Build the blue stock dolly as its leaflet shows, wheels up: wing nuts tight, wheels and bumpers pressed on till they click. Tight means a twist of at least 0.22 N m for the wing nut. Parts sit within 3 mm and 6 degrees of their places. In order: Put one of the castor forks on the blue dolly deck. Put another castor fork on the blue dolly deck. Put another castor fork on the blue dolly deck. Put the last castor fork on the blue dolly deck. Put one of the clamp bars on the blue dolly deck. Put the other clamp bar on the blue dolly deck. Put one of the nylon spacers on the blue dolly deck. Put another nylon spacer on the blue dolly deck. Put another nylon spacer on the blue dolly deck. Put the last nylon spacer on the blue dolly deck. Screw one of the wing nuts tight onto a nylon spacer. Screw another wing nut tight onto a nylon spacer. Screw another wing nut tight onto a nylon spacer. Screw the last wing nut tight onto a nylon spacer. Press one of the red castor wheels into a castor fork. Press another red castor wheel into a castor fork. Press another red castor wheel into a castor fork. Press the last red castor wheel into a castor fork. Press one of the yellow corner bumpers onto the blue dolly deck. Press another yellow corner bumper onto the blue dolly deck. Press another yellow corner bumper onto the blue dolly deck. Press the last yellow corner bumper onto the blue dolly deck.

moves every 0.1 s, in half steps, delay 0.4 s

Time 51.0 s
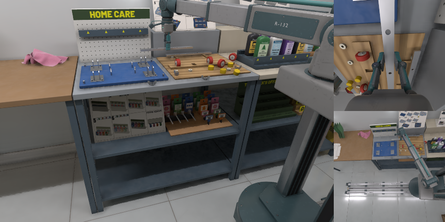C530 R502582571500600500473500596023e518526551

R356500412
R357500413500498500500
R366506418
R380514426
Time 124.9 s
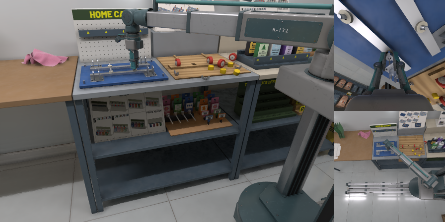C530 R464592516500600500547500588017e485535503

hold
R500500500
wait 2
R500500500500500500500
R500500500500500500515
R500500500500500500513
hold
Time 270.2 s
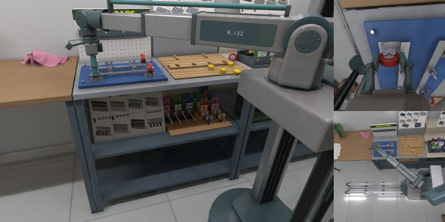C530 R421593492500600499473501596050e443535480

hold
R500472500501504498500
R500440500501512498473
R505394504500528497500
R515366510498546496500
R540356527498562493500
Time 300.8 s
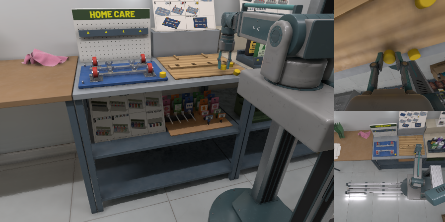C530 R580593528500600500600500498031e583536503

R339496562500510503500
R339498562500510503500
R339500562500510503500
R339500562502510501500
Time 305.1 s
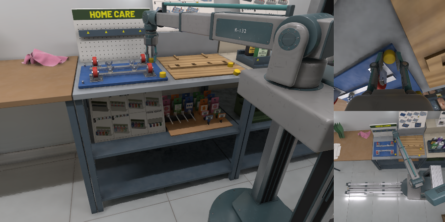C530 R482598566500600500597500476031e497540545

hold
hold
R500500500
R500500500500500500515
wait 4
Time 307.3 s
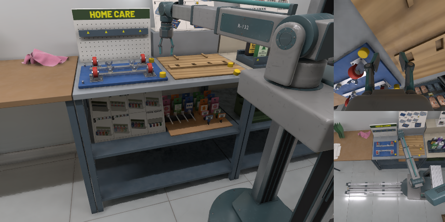C530 R508587564500600500598500480049e517531542

R674500482501490498500
R676500483501490498500
R675500485500490497500
R675502485500490497500
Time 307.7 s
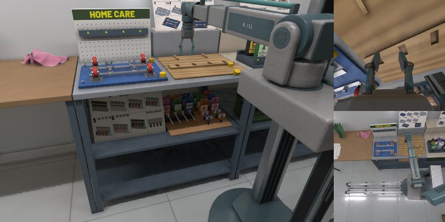C530 R537587561499600500599501486048e543530538

R672504485498490499500
R663512483500490500500
R646520485500490500500
R604532490
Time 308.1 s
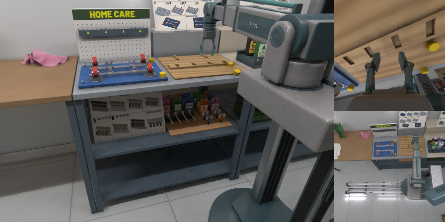C530 R566587559499600500600501492048e568530534

R562538495
R527532498
R510522500
R503510500
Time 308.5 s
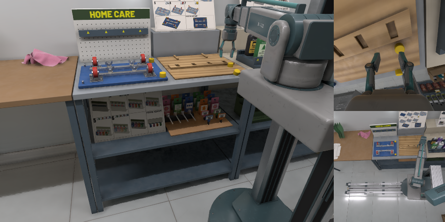C530 R592589556499600500600501498048e592532532

hold
hold
hold
R500514500
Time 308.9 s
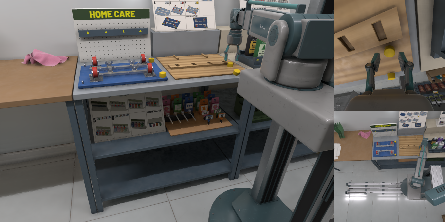C530 R598594556499600500600501499048e598536531

R501526498
R503532500
R502530501
R500522500
R500516500
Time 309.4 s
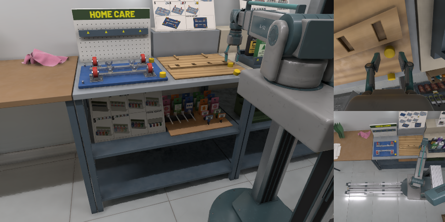C530 R598594556500600500600500499048e598537531

hold
hold
hold
R500500500501500498460
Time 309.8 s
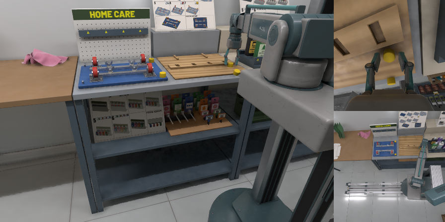C530 R598599556500600500600500499048e598541531

R500500500501500498460
R500500500500500500460
hold
R500500500500500500460
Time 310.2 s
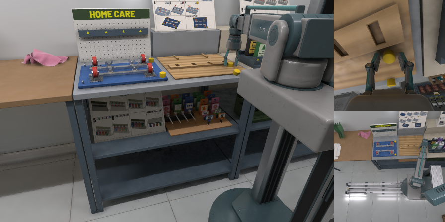C530 R598600556500600500600500499048e598542531

R500500500500500500469
hold
hold
hold
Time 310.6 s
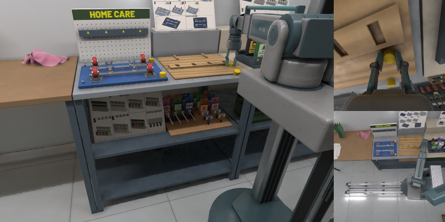C530 R598600556500600500600500499031e598542531

hold
R500474500500498500500
R494442501500496500500
R471404498500490500500
R442384496500484500500
R399398492500478500500
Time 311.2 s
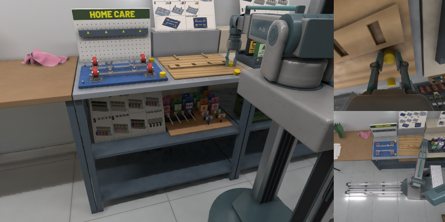C530 R598600556500600500600500499030e598542531

R365428491500476500500
R341462489500476500500
R331484489500476500500
R326494488499476502500
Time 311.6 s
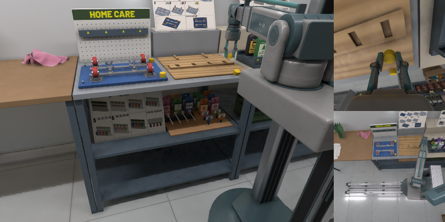C530 R593585555500600500600500505030e595531530

R326498488499474502500
R325500487499474502500
R327500487499474502500
R327500487499476502500
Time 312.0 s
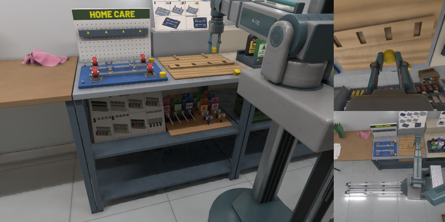C530 R567578554501600500598499519030e575524529

R327500487500476503500
R326500488502476501500
R325500487502476501500
R326500488499476502500
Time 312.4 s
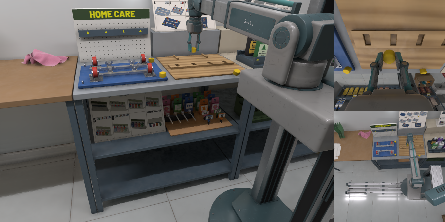C530 R538578551501600500594499533030e550523528

R326500488499474502500
R326500488499474502500
R326500488500474500500
R326500488500476500500
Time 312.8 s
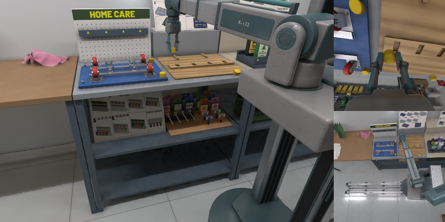C530 R509578549501600500589499546030e525523528

R327500487500476503500
R327500487500476503500
R327500487500476503500
R326500488500476500500
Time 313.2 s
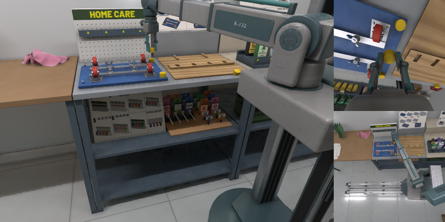C530 R480578547501600500581499558030e499523528

R326502488500474500500
R326500488500474500500
R327500487499476502500
R327502487499476502500
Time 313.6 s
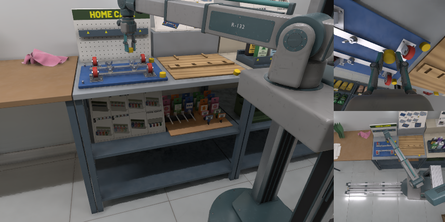C530 R451578545500600500573500569030e472523527

R329506488499476502500
R339516488502478501500
R358526490502480501500
R399538492
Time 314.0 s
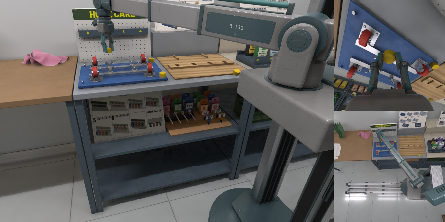C530 R422578543501600500562500579030e445523527

R442542495499492502500
R476536499499496502500
R493522499
R498510499
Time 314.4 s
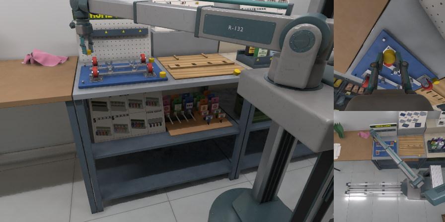C530 R396581541501600500551499586030e419525526

R500504500
hold
hold
hold
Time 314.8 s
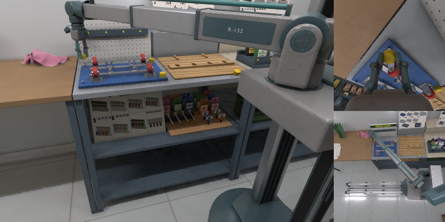C530 R392587540500600500549500587030e412530527

R500514500
R501528498
R501536498
R501534498
R500524500
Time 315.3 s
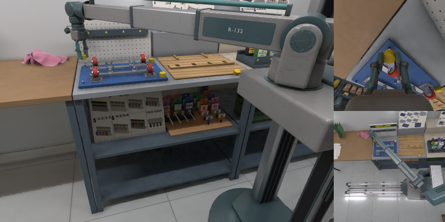C530 R391587540500600500549500587030e412531526

hold
hold
hold
hold
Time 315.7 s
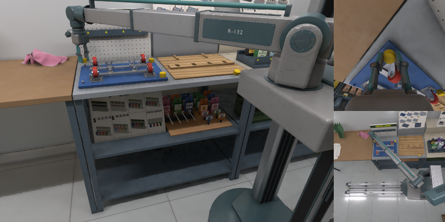C530 R392592540500600500549500587030e412535526

R500502500
R500506500
R500510500
R500512500
R500512500
R500514500
